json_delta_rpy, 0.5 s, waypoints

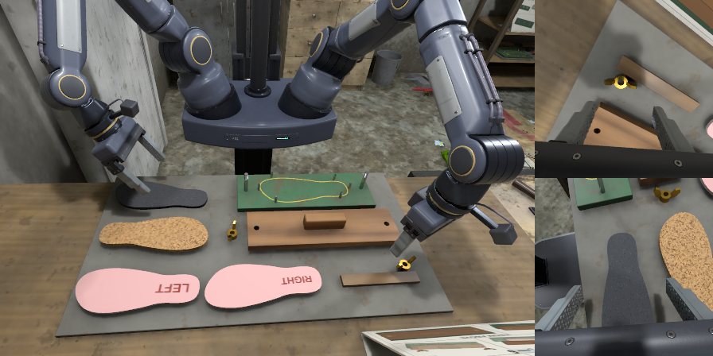R 369 -271 95, 8 52 -85, 99 -15 0, 102. L 584 253 91, -8 -6 -100, 44 -90 2, 70. Base. Camera 900 -87 578, -72 11 -69, 10 99 6

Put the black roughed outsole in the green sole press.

{"right": {"position": {"x": -0.4, "y": -0.1, "z": -0.1}, "rotation": {"roll": 0.1, "pitch": 0.0, "yaw": -0.1}}, "left": {"position": {"x": 13.6, "y": 9.9, "z": -11.1}, "rotation": {"roll": 3.3, "pitch": -4.6, "yaw": -6.1}}, "base": {"forward": 0.0, "left": -0.3, "turn_left": 0.0}}
